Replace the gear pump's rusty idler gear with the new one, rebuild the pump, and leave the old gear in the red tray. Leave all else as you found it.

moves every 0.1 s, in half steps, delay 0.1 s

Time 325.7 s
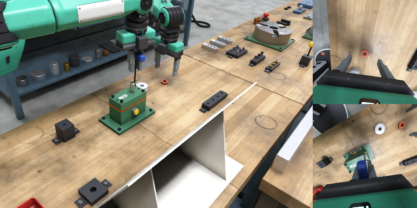C536 R488604444501600499577500563017e413553388 L517630493501600500575500434080e462562568

R497498499498390501500
R497498499500390500500
R496498499500390500500
R496498499500390500500
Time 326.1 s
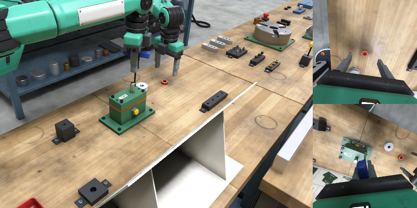C536 R488604444501600499508501600017e414556387 L517630493501600500575500434080e462562568

R497498499500390500500
R497498499500390500500
R497496499500390500500
R497498499500392500500
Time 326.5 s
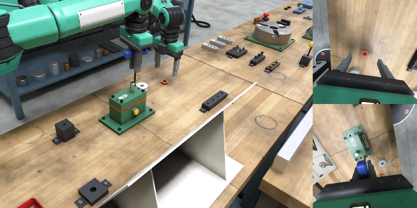C536 R488604444501600499433501574017e415558386 L517630493501600500575500434080e462562568

R497498499500390500500
R496498499500390500500
R496498499498390501500
R496498499498390501500
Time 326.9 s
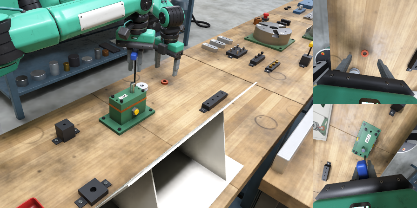C536 R488604444501600500400501502017e415560386 L517630493501600500575500434080e462562568

R498498501500392500500
R497498499501390502500
R496498499501392502500
R496496499500390500500
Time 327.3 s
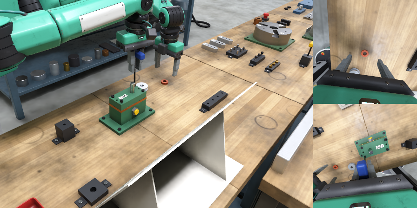C536 R488604444500600500429500429017e416562386 L517630493501600500575500434080e462562568

R497496499500390500500
R497498499500394500500
R496502501500410500500
R496504499500428500500
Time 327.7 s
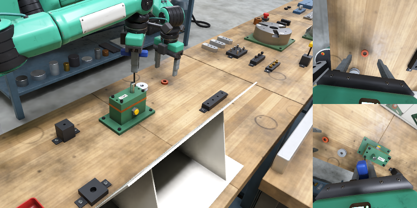C536 R488604444500600500500500400017e416563386 L517630493501600500575500434080e462562568

R496504499500460500500
R497504499499486498500
R497506499
R496506499500500500500
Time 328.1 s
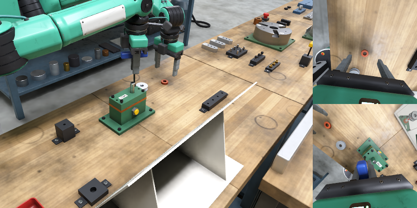C536 R488606444501600499525499403017e416565386 L517630493501600500575500434080e462562568

hold
hold
R497500499500528500500
R497500499500558500500
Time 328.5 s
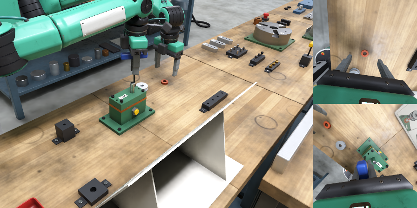C536 R488606444501600499523499403017e416565386 L517630493501600500575500434080e462562568

R497500499500584500500
R497500499500598500500
R497500499499606498500
R497500499499610498500
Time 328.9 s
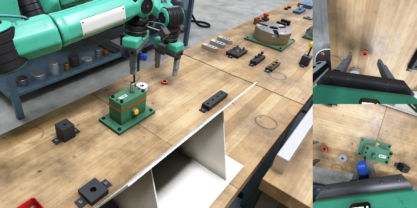C536 R488607444500600499460499408017e416564386 L517630493501600500575500434080e462562568

R497500499501610497500
R497500499501608497500
R497500499500608500500
R497500499500610500500
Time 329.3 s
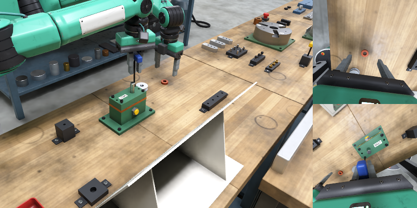C536 R488607444501600499406500465017e416563386 L517630493501600500575500434080e462562568

R497500499499610498500
R497500499499610498500
R497500499499608498500
R498500501499610498500
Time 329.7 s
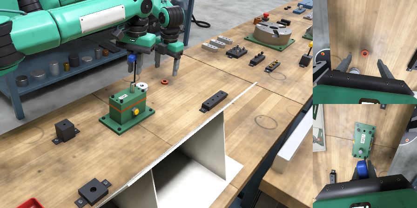C536 R488607444500600499410500544017e416562386 L517630493501600500575500434080e462562568

R498500501499610498500
R497500499499610498500e497488505
R497500499499608498500
R497500499499610498500
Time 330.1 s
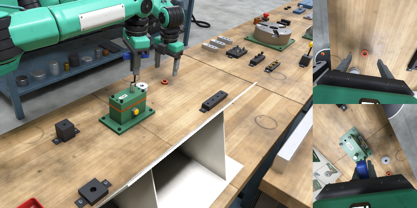C536 R488607444500600499470501595017e415559386 L517630493501600500575500434080e462562568

R497500499499610498500
R497500499499610498500
R497500499499610498500
R497500499499610498500
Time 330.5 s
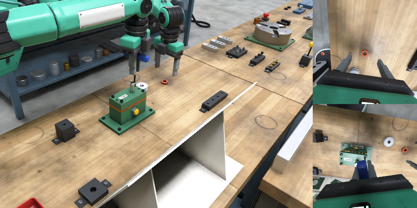C536 R488607444500600499548500587017e414557387 L517630493501600500575500434080e462562568

R497500499499610498500
R497500499499610498500
R497500499500610500500
R497500499500606500500
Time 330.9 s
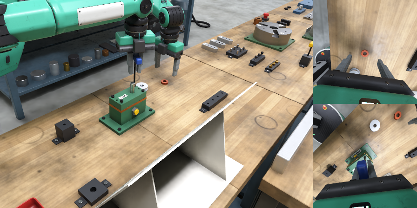C536 R488607444501600499597499525017e414554387 L517630493501600500575500434080e462562568

R497500499500592500500
R497500499499570498500
R497492499498540501500
R497486499498510501500
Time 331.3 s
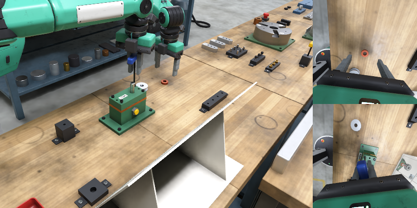C536 R488607444501600500594499465017e413552388 L517630493501600500575500434080e462562568

R497484499500476500500
R496490499500446500500
R495496497500418500500
R497498499500400500500
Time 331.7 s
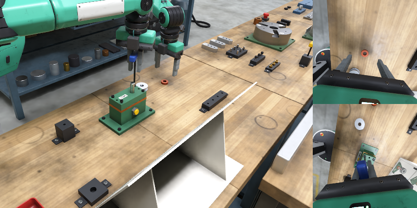C536 R488605444500600499599500489017e413551388 L517630493501600500575500434080e462562568

R497496499500392500500
R496496499500392500500
R496498499500390500500
R497498499500390500500
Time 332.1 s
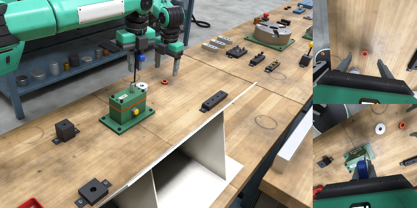C536 R488604444500600499577501563017e414554387 L517630493501600500575500434080e462562568

R497498499500392500500
R497498499500390500500
R496498499500390500500
R497498499500390500500
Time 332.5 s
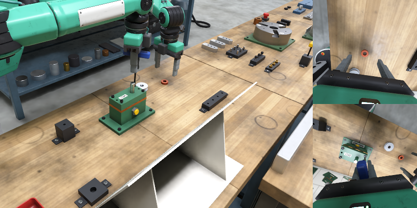C536 R488605444501600499508501600017e414557387 L517630493501600500575500434080e462562568

R497498499500390500500
R496498501500392500500
R496498499500390500500
R497498499501390502500
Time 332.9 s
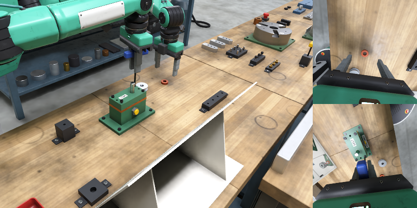C536 R488605444501600499433502574017e415559386 L517630493501600500575500434080e462562568

R497496499501390502500
R497498499500390500500
R496498499500390500500
R496498499500390500500
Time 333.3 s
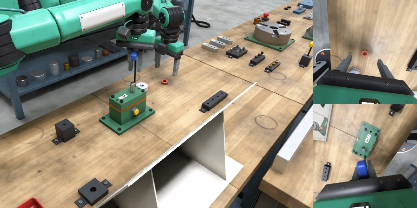C536 R488605444501600499400501503017e415561386 L517630493501600500575500434080e462562568

R496498501500390500500
R497498499500392500500
R497496499500390500500
R497496499500390500500
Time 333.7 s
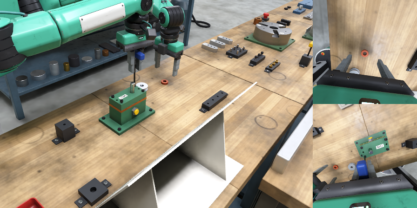C536 R488605444501600500429500429017e416563386 L517630493501600500575500434080e462562568

R496498499498392501500
R496500499498394501500
R496500501500408500500
R496502499500430500500
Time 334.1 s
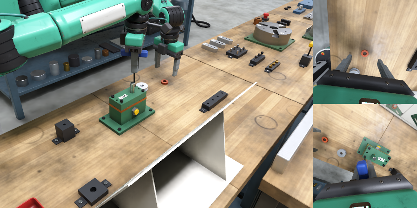C536 R488605444501600499500499400017e416564386 L517630493501600500575500434080e462562568

R497504499500458500500
R497506499
R497506499
R496506499
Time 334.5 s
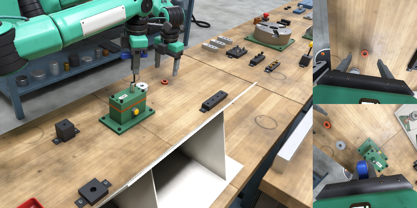C536 R488606444500600499525499403017e416565386 L517630493501600500575500434080e462562568

hold
hold
hold
R497500499500526500500
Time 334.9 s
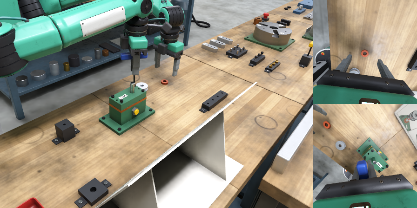C536 R488607444501600499525499403017e416565386 L517630493501600500575500434080e462562568

R497500499500556500500
R497500499500580500500
R497500499500598500500
R497500499499606498500
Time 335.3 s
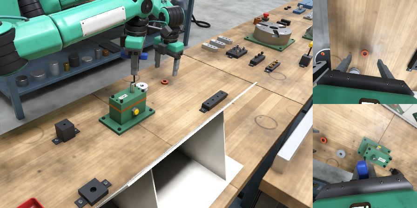C536 R488607444500600499481499402017e416565386 L517630493501600500575500434080e462562568

R497500499501606497500
R497500499501608497500
R497500499502608499500
R498500501500606500500
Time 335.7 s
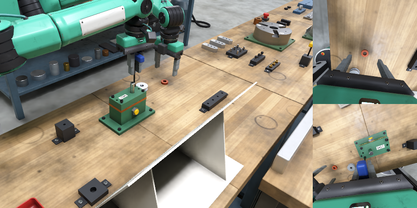C536 R488607444501600500417500444017e416564386 L517630493501600500575500434080e462562568

R498500501499606498500
R497500499499606498500
R497500499501606497500
R497500499501606497500
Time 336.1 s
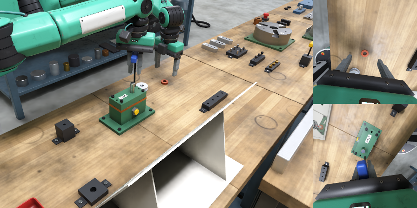C536 R488607444500600499402500520017e416562386 L517630493501600500575500434080e462562568

R498500501499608498500
R498500501499606498500
R498500501499606498500
R497500499501608497500
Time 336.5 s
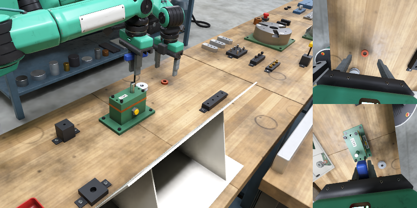C536 R488607444500600499444501583017e415561386 L517630493501600500575500434080e462562568

R497500499501608497500
R497500499499606498500e498488507
R497500499499606498500
R497500499499606498500
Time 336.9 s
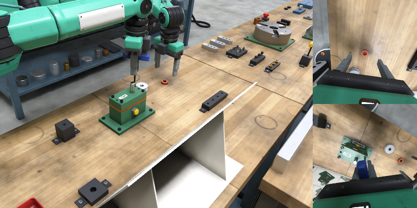C536 R488607444500600499521501598017e415559386 L517630493501600500575500434080e462562568

R497500499499606498500
R499500498500606500500
R499500498500606500500
R497500499499606498500
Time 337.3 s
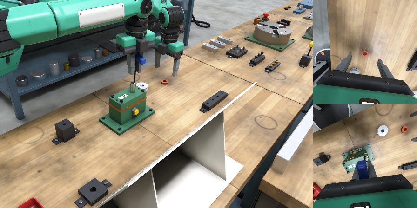C536 R488607444500600499584500555017e414556387 L517630493501600500575500434080e462562568

R497500499499604498500
R497500499499590498500
R497500499500570500500
R497500499500542500500
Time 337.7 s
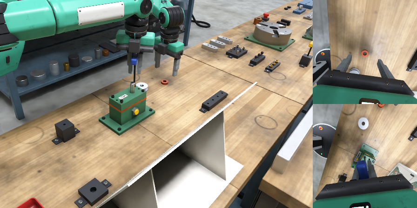C536 R488607444501600499599499489017e414554387 L517630493501600500575500434080e462562568

hold
hold
hold
R497500497500488500500
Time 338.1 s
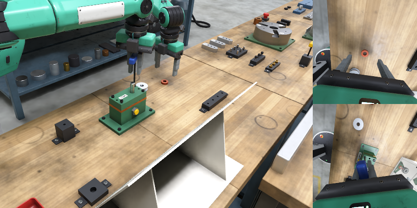C536 R488607444500600499597500478017e414553388 L517630493501600500575500434080e462562568

R497498497500474500500
R497490497500476500500
R497482499500484500500
R497474499499476498500
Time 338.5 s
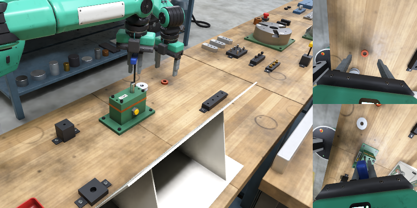C536 R488606444500600499600500491017e414553388 L517630493501600500575500434080e462562568

R496470499499460498500
R496458499500438500500
R497450497500418500500
R496460493500406500500
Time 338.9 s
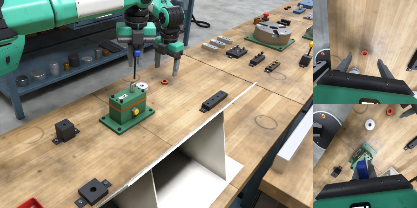C536 R488599444501600499596500527017e413551388 L517630493501600500575500434080e462562568

R492476488500400500500
R490490482501396502500
R491498478500396500500
R491500478500398500500
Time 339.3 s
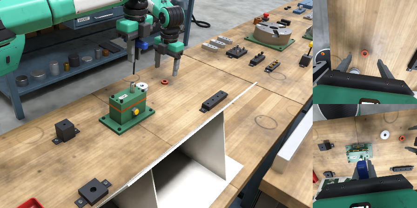C536 R487595441500600499553501585017e413551386 L517630493501600500575500434080e462562568

R489498478500398500500
R490500480500396500500
R489500478500396500500
R489500478498398501500
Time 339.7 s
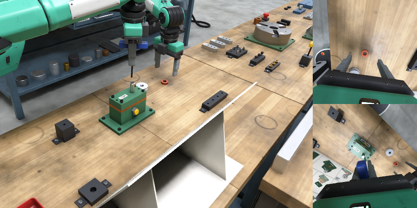C536 R485595437501600499479501598017e412553381 L517630493501600500575500434080e462562568

R491498478500398500500
R491498480501396502500
R490500480501398502500
R489500478500396500500
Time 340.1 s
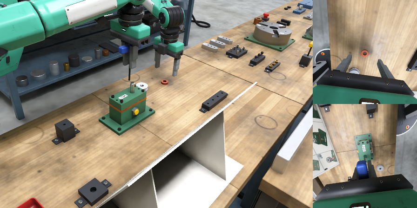C536 R484595432500600499418501557017e411556376 L517630493501600500575500434080e462562568

R489500478500396500500
R489500478500396500500
R491498480500398500500
R491498480500398500500
